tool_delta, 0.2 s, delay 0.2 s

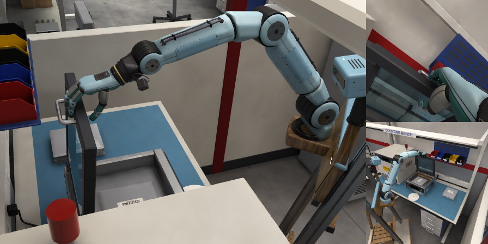R -244 618 886, -38 91 -15, -85 -41 -32, 44, tips 15 20 124, 21 78 125, 4 78 125, -12 80 122, -28 84 109. Camera 2016, 3 58 81, 100 -5 0

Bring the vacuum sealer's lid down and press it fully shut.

R500457479500500500495t500501500i500497500m500497500r500496500l500494500
